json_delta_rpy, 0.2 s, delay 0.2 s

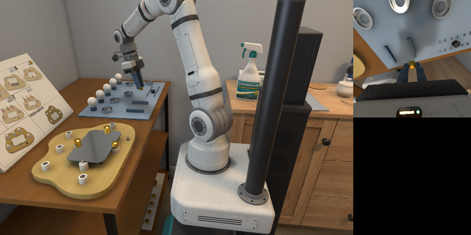R 386 -313 887, -26 6 -96, -21 -98 0, 20. Base. Camera 81 702 1261, 12 -88 -46, -99 -13 0

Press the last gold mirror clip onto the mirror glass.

{"arm": {"position": {"x": 4.8, "y": 53.8, "z": -0.1}, "rotation": {"roll": 0.1, "pitch": 0.1, "yaw": 0.9}, "grip": 0.00}}
